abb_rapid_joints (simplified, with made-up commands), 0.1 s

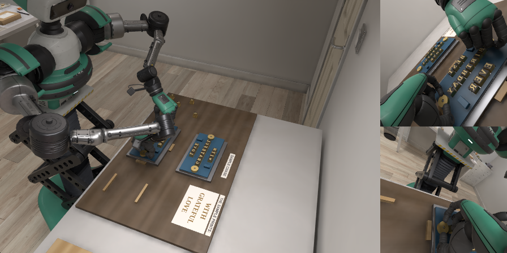R joints 91 33 -96 82 122 -90 -109, 437 -95 34, -3 2 -100, -91 42 3, 10, tips 14 29 107, 20 63 108, 6 45 63, -10 43 56, -22 42 51. L joints 92 55 -104 130 37 -60 70, 440 86 34, 3 -1 -100, -93 36 -3, 10, tips 21 -30 106, 19 -64 108, 6 -45 63, -10 -43 56, -22 -42 51. Torso joints 215. Base. Camera 859 -798 832, -26 73 -63, 93 35 3
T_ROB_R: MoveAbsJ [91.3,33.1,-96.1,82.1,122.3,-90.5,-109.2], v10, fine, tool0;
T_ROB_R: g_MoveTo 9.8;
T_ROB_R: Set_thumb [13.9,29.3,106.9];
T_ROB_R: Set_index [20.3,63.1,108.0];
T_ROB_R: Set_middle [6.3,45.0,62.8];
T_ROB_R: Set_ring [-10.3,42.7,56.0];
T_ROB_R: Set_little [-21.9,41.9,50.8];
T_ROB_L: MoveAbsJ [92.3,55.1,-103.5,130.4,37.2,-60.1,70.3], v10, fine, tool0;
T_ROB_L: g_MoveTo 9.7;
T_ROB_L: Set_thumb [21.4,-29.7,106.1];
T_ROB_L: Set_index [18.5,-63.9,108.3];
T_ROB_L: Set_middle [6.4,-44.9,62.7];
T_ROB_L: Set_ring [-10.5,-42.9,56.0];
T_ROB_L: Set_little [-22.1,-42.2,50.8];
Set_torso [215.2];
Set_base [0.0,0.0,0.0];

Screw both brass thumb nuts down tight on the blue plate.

T_ROB_R: MoveAbsJ [91.0,33.9,-95.8,82.6,122.4,-89.2,-107.3], v40, fine, tool0;
T_ROB_R: g_MoveTo 0.0;
T_ROB_R: Set_thumb [22.9,48.2,95.9];
T_ROB_R: Set_index [21.3,44.0,97.0];
T_ROB_R: Set_middle [6.3,45.1,62.7];
T_ROB_R: Set_ring [-10.4,43.0,55.9];
T_ROB_R: Set_little [-21.5,41.9,50.7];
T_ROB_L: MoveAbsJ [92.6,56.0,-103.9,129.9,38.6,-56.9,66.1], v40, fine, tool0;
T_ROB_L: g_MoveTo 0.0;
T_ROB_L: Set_thumb [17.4,-46.9,97.1];
T_ROB_L: Set_index [21.1,-44.9,97.2];
T_ROB_L: Set_middle [6.4,-45.0,62.6];
T_ROB_L: Set_ring [-10.7,-43.2,56.0];
T_ROB_L: Set_little [-21.8,-42.2,50.7];
Set_base [0.0,0.2,0.0];
